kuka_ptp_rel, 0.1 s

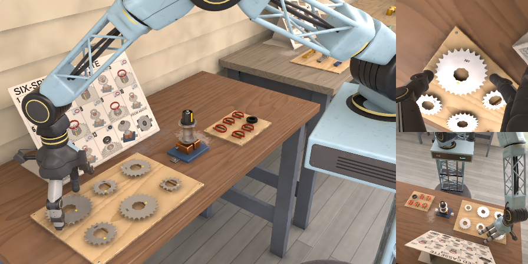R joints -50 58 -24 81 28 47 78, 698 455 30, 0 0 -100, 48 -88 0, 117, tips 0 -71 176, 30 123 158, 0 69 178, -30 123 158. Torso joints 550. Camera 19 995 693, 42 -76 -50, -87 -49 0

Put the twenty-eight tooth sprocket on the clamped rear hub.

GRIP(110.6)
SET_thumb({thumb_x 0.0, thumb_y 5.0, thumb_z 0.1})
SET_middle({middle_x 0.0, middle_y -4.0, middle_z -0.1})
